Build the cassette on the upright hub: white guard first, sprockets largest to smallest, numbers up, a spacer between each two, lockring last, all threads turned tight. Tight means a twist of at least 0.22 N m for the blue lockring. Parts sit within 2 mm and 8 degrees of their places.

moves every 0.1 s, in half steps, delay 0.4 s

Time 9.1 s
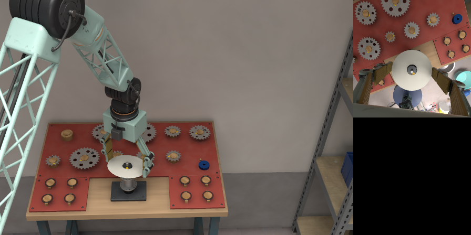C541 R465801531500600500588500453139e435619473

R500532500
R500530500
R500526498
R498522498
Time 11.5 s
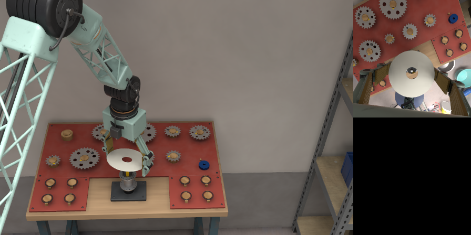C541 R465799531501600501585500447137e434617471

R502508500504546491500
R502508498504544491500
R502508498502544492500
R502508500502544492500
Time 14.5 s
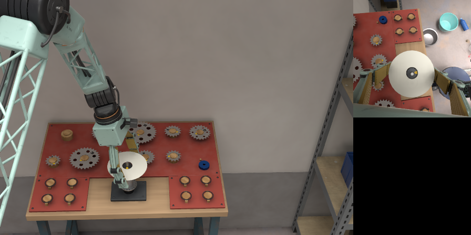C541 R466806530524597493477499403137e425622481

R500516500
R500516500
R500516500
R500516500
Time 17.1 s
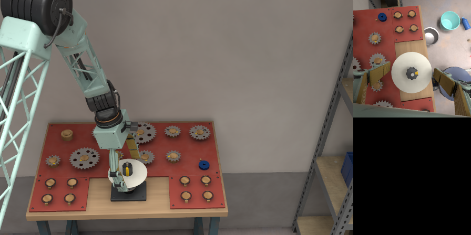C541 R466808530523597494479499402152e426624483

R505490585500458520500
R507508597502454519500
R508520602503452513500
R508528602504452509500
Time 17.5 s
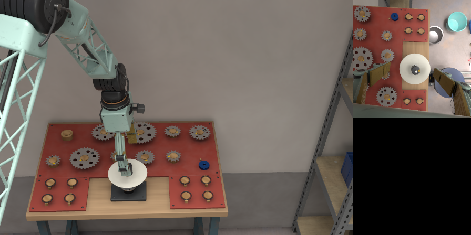C541 R467794537513599497496497400152e427616473

R506536599503450505500
R509542598504450503500
R507546597504450501500
R508548593506452499500
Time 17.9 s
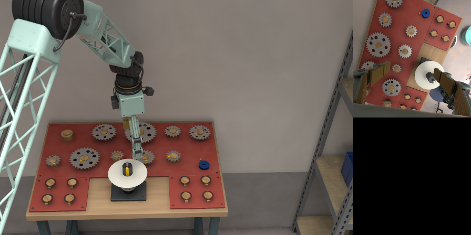C541 R468795558502600498531498405152e432625482

R506550593506452499500
R508552591504454499500
R507554587504462499500
R504556578506472499500
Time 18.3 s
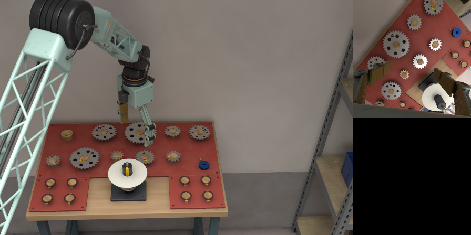C541 R470803579499600498564499423152e435640496

R505552558506484499500
R502548539504492499500
R500540520
R501530506
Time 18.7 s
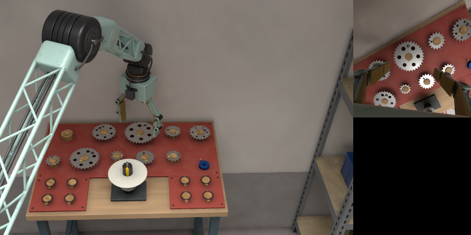C541 R471814598499600497585499447152e437659509

R502514500
R500504500504500499500
hold
R500500500
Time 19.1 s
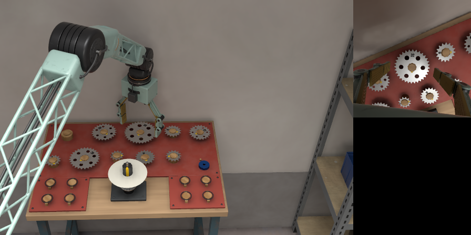C541 R472823605499600498588500453152e438671516

hold
hold
R500506500
R500510502
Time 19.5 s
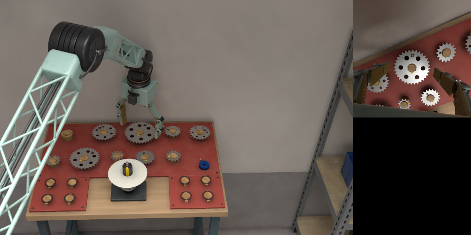C541 R472824605500600500588500453152e438671516

R500514502
R500512500
R500510500
hold
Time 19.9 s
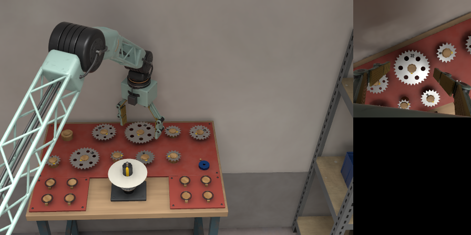C541 R472825605500600500588500453152e438671516

R500502500
R500500500500500500470
hold
hold
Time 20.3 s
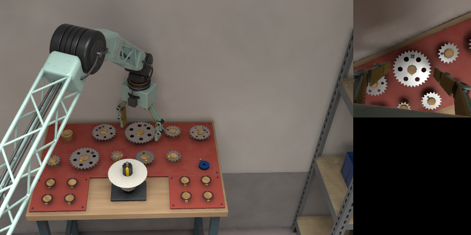C541 R472828605500600500588500452152e438673517

hold
hold
hold
R500498500
R500488498
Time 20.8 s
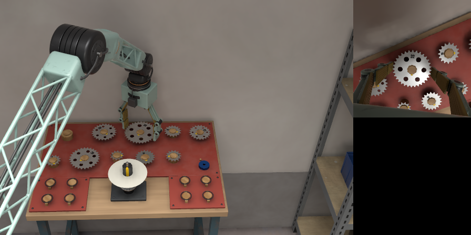C541 R472828605500600500588500453132e438673517

R499474494
R497454477
R495444454500496500500
R494438429498490500500
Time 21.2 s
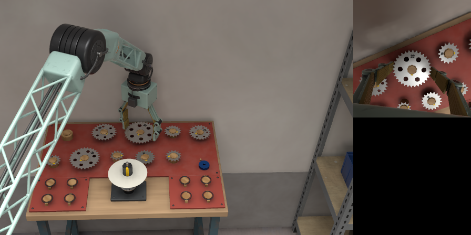C541 R472827605500600500588500453132e438673517

R493442415498486502500
R491446406495482503500
R491446404495480503500
R491448406494480501500
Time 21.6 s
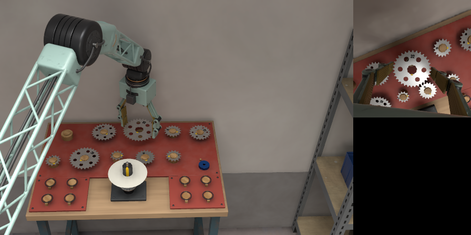C541 R471817598501600502589500455132e437663512

R493448405494482501500
R491450404494482501500
R491452402494480501500
R492456400494480501500
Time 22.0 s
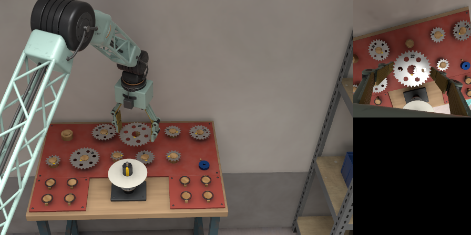C541 R469806578500600503595500468132e435643498

R492462400495480503500
R491478402495484503500
R492494411494488501500
R494516431494492501500
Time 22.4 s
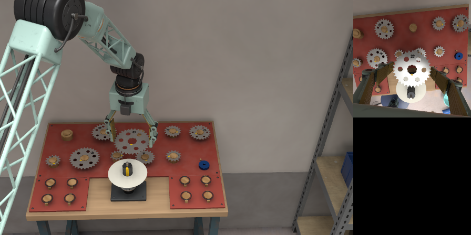C541 R467795556501600502598499482132e433626483

R497532454
R499536477
R500526492
R500514500
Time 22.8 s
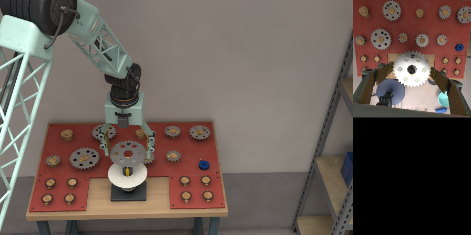C541 R465791536501600502600500493132e431615469

hold
hold
hold
R500500502
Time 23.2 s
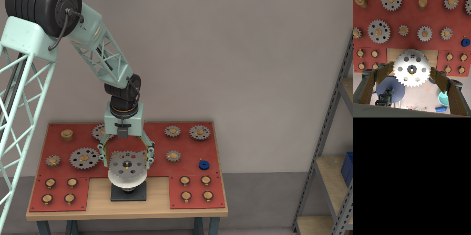C541 R465798531500600500600500494132e433616471

hold
R500502502
R500506500
R500510500
R500514500
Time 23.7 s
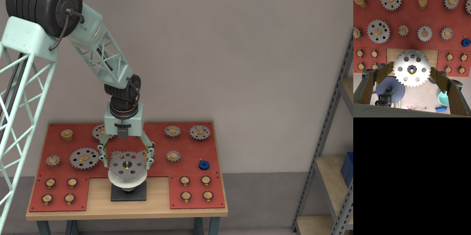C541 R465798531500600500600500494132e434617471

R500516500
R500516500
R500516500
R500518500
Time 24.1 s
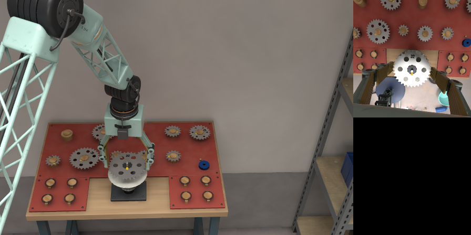C541 R465800531500600500600500494132e434618472

R500518500
R500514500
R500512500
R500508500
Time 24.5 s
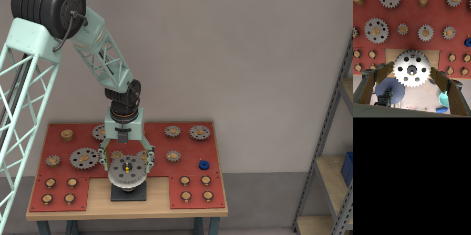C541 R465803531500600500600500494132e435620474

R500504500
hold
hold
R500502500500500500515
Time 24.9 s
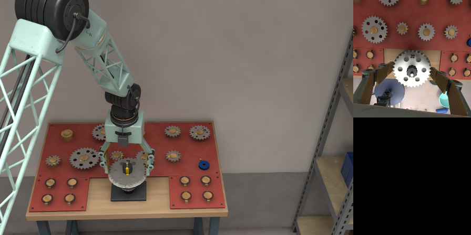C541 R465807531500600500600500494132e436622476

hold
hold
hold
hold
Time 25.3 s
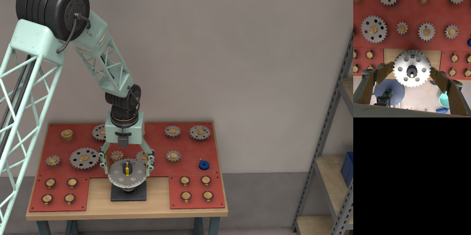C541 R465807531500600500600500494132e436622477

hold
R500494500
R500482500
R500462500500500500460
R500442500500500500460
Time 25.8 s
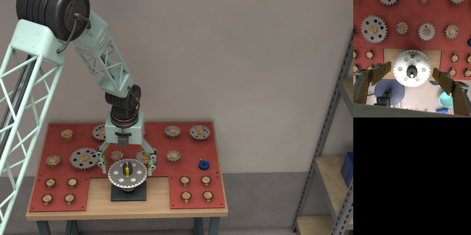C541 R465808531500600500600500494147e436622477

R491432502500502500460
R475436503500502500460
R454454507498502500460
R431480508498504502460
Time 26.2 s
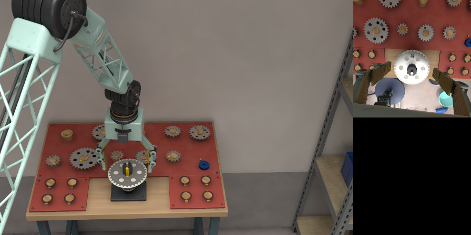C541 R465802531500600500600500494146e435620474

R416508511498506502460
R408530510500506502472
R408544510500504502500
R413554509500504502500
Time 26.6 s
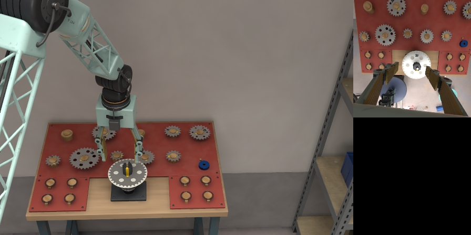C541 R457789532501600500600499492092e428612467

R414560509502506502500
R418562510502506502500
R423564509502504502500
R429564510502504502500
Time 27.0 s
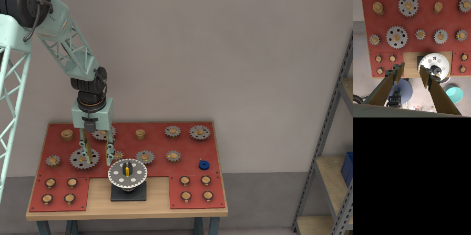C541 R437797535501600499599499488057e418613472

R442560505
R460554504
R477544501501500504500
R492532500
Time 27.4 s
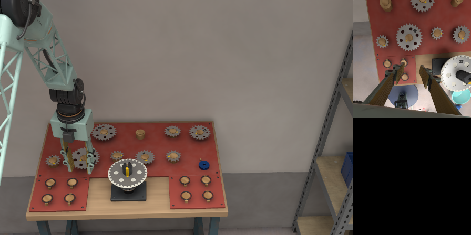C541 R420810537502600499599498484057e409619484

R498518500
R500508500
hold
hold
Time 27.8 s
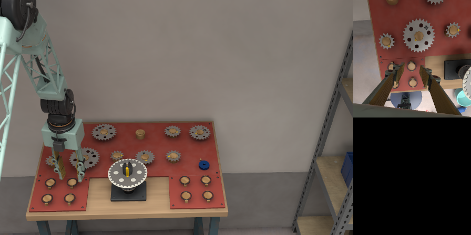C541 R412821538501600499599499483057e404627493

hold
R500506500
R500514500
R500518500
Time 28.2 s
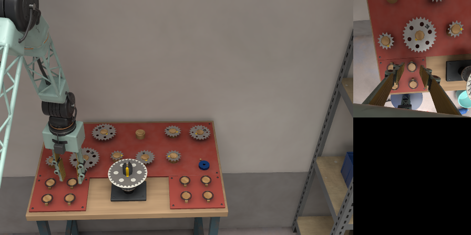C541 R412823538500600500599500483057e405629495

R500518500
R500512500
R500506500
R500502500
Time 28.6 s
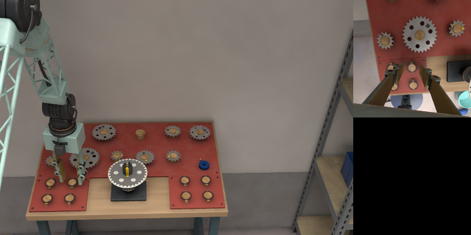C541 R412825538500600500599500483057e405630496

R500502500500500500473
hold
hold
hold
